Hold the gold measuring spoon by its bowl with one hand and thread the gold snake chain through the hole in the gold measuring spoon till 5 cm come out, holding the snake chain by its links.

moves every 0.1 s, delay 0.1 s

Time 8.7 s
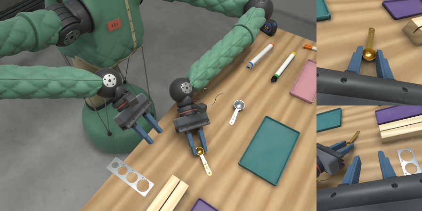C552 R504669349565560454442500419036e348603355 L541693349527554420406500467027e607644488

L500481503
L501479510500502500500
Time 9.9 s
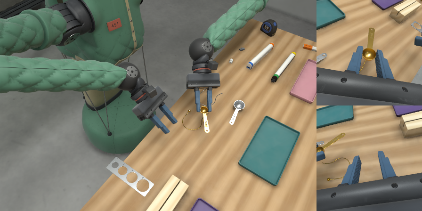C552 R518676364565560454442500418036e374591350 L546678383501554416400500498027e621631528

R523510526 L503494525500507500500
R519509522 L502496514501504500500
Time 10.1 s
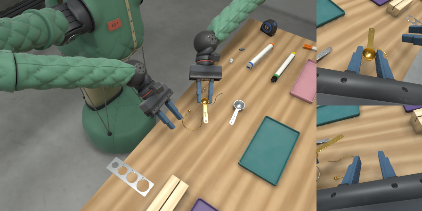C552 R523679370565560454443500418036e385589348 L547676390495553416400500506027e623628538

R513506516
R507502510 L499498502
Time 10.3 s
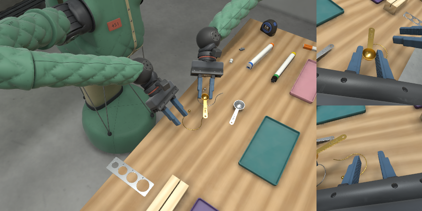C552 R527681374565560454443500418036e394588347 L548676394492554416400500509027e623627541

hold
R500499502
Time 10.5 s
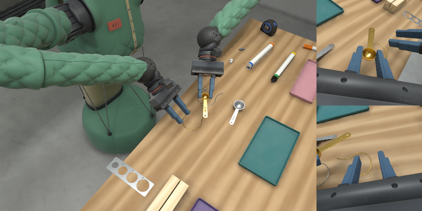C552 R529682376565560454443500418036e398587347 L548675394492554416400500509027e623627542

hold
R500499501 L500499501
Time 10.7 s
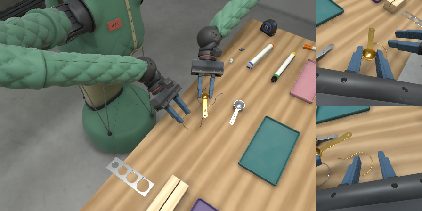C552 R529682377565560454443500418036e398587347 L548675394492554416400500509027e623627542

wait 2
L499499501
L499500501
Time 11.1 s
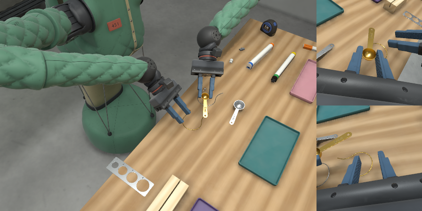C552 R530682377565560454443500418036e398587347 L548675394492554416400500509027e623627542

hold
hold
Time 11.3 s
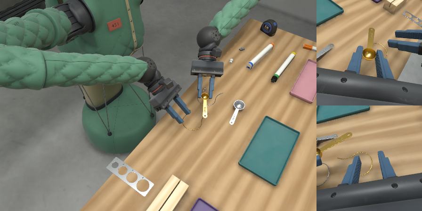C552 R529682377565560454443500418036e398587347 L547676394492554416400500509027e623627542

R500498501
R500499500500500500484
R501502500
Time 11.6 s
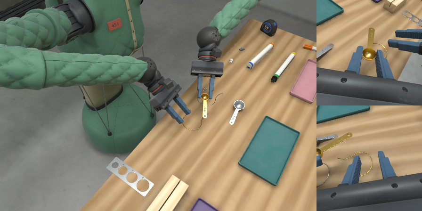C552 R529682377565560454443500418036e398587347 L547676394492554416400500509027e623627542

R502506500
R504511498
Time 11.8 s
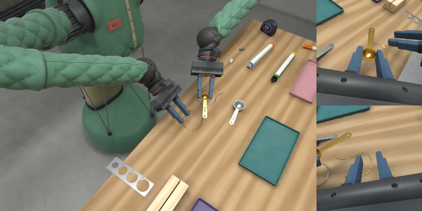C552 R530683376565560454443500418021e398588347 L547676394492554416400500509027e623627542

R506515497e518508495
R507516497
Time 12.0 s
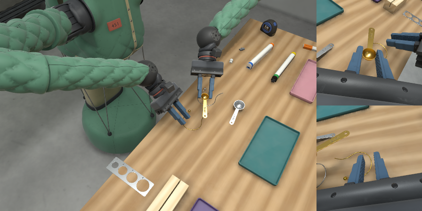C552 R531686375565560454443500418020e400589346 L547676394492554416400500509027e623627542

R505515498
R503513498500501500500
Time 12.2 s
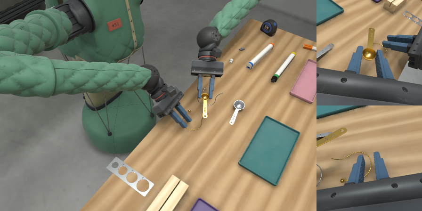C552 R532690375565560454443500418020e403590345 L548676394492554416400500509027e623627542

R502510499
R501506501
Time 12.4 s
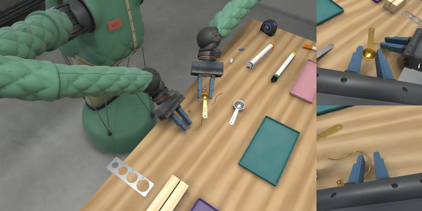C552 R533693374565561454442500419020e405593344 L547676394492554416400500509027e623627542

R500504501
hold
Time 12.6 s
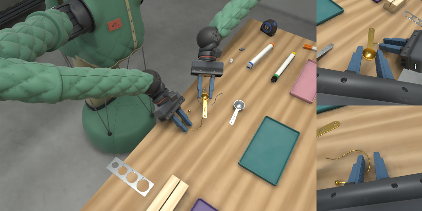C552 R533694374565561454442500419020e406594343 L547676394492554416400500509027e623627542

R500501501
hold
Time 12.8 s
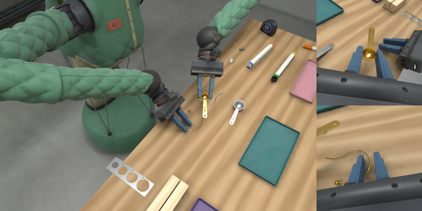C552 R533694374565560454442500419020e406594343 L547676394492554416400500509027e623627542

hold
R500501501500500500480
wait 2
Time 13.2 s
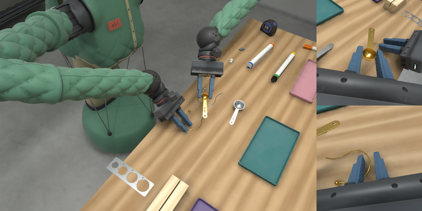C552 R533694374565560454442500419020e406594343 L548676394492554416400500509027e623627542

hold
hold
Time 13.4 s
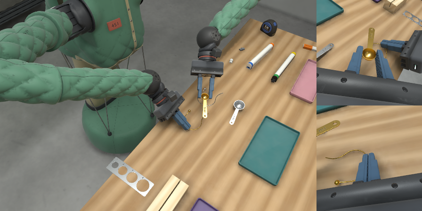C552 R533694374565560454442500419000e406595343 L547676394492554416400500509027e623627542

hold
R500497501501500500500
R500491501502500500500
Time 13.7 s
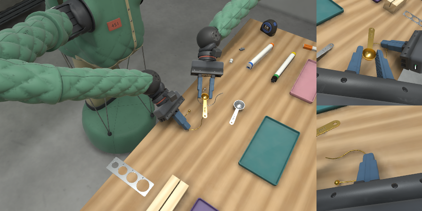C552 R533694374565560454442500419000e406595343 L548676394492554416400500509027e623627542

R500481500503499499500
R499470501504499498500
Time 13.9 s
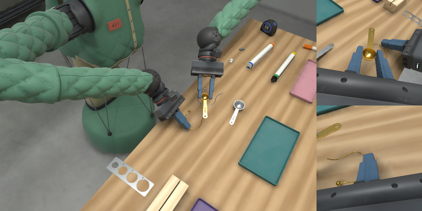C552 R533692374565561455442502419000e405594343 L548676394492554416400500509027e623627542

R499463502505500497500e480486508
R500462502506500496500e479486509
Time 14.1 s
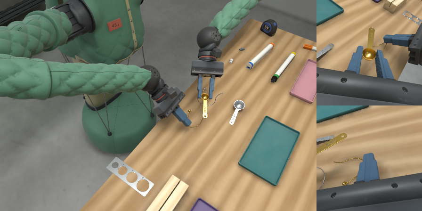C552 R533686374567561457443506418000e400592344 L547676394492554416400500509027e623627542

R500465501506500497500e481490507
R500471500505500498500e485493505
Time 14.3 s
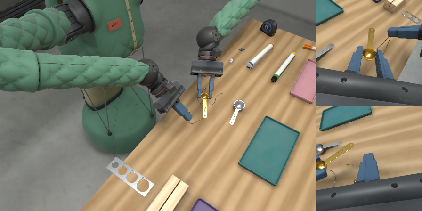C552 R533678374569561460443511419000e395589347 L547676394492554416400500509027e623627542

R500475500504500498500e489495504
R500479501503500498500e492496504 L500499501499500500500
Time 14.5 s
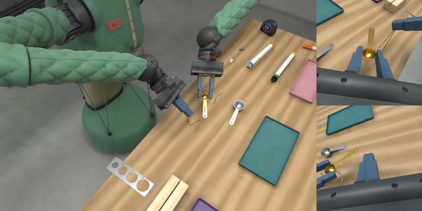C552 R533672374569561462443514419000e390587348 L547676394492554416400500509027e623627542

R500480501502500498500e494496504
R500482502502500498500e495497503
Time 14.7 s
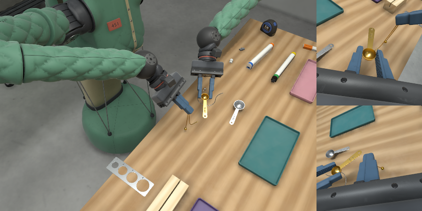C552 R533668374570561463443517420000e387586349 L547676394492554416400500509027e623627542

R500485501502500498500e497497502
R500486501e498497501
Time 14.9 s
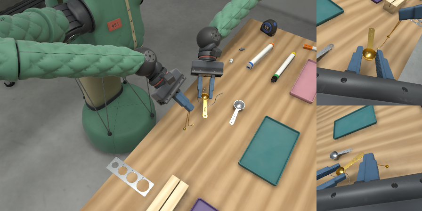C552 R533665374571561464443519420000e385585350 L548676394492554416400500509027e623628542

R500486501501500500500
R500484501 L499499502
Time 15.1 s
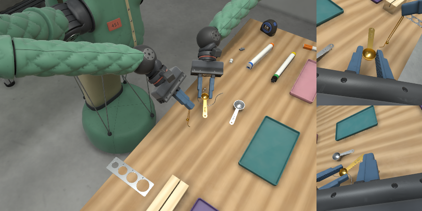C552 R533663374571560465444520420000e384584351 L547676394492554416400500509027e623628542

R500477502 L496498504
R500470502 L492498507
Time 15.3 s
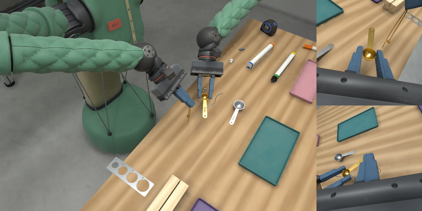C552 R533659373571561465444521420000e382583352 L547676394492554416400500509027e623628542

R500464502 L488498508
R499463501 L484498507500501500500e500502494
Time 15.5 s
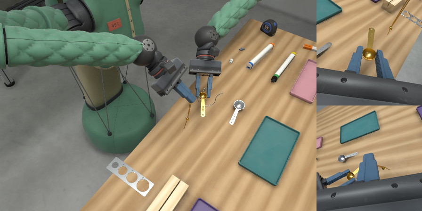C552 R533653374571561465444521420000e381580354 L545676395492554416400500509027e623628542

R500468501 L481499504e499501489
R500477501 L481499499e499502485
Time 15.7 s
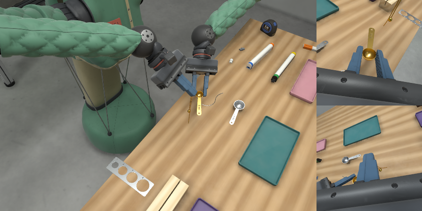C552 R533645374571561465444521420000e378577357 L542675396492554416401500510027e623628541

R500486501 L484499495e498504482
R500494501 L487499492e498503482
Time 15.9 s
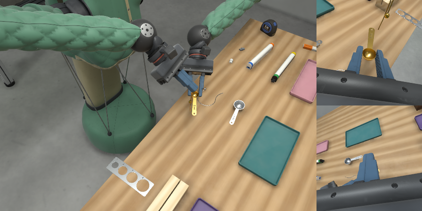C552 R533641374571561465444521420000e376574359 L537675395491554416401500510027e623629536

R500497502500500499500 L490499493e498503485
R500498502 L494499495e499502490
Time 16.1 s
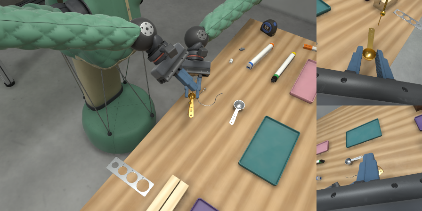C552 R533640373571561465444521420000e376574359 L535676394491554416401500510027e622629534

L497499498e500502495
Le500502497
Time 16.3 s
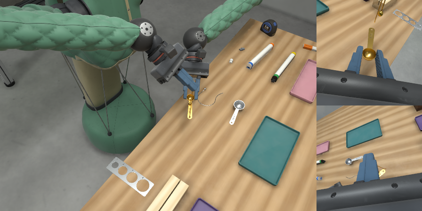C552 R533640373572560465444521420000e376574359 L534676392491554416401500510027e622629532

hold
hold
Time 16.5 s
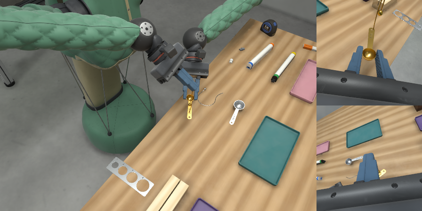C552 R533640374572560465444521420000e376574359 L534676392491554416401500510027e622629531

hold
hold
